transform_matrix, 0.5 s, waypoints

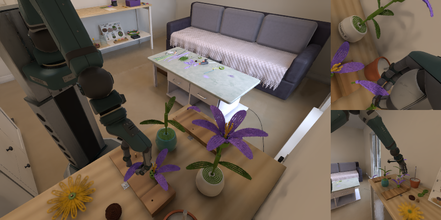R 635 -229 1028, 0 -31 -95, 100 2 -1, 19, tips 16 29 124, 24 62 126, 7 63 126. Base. Camera 823 -403 1443, -35 66 -66, 88 47 -1
matrix: -0.021 1.000 0.001 0.635 0.950 0.020 -0.311 -0.229 -0.311 -0.006 -0.950 1.028; gripper: 0.019; thumb: 0.016 0.029 0.124; index: 0.024 0.062 0.126; middle: 0.007 0.063 0.126
base: 0.000 0.000 0.000

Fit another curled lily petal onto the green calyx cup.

matrix: -0.044 0.999 0.009 0.648 0.949 0.044 -0.313 -0.217 -0.313 -0.005 -0.950 0.955; gripper: 0.016; thumb: 0.016 0.031 0.124; index: 0.023 0.061 0.126; middle: 0.007 0.063 0.125
